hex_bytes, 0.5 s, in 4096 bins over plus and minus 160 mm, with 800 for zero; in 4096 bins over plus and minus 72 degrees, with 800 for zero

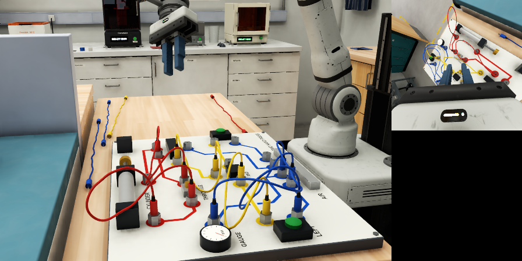R -49 135 858, 3 79 -61, -75 42 52, 22. Base. Camera 402, 0 31 95, 100 0 0

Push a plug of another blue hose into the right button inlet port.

75FC8A6B084D7B8B78CBC800800800
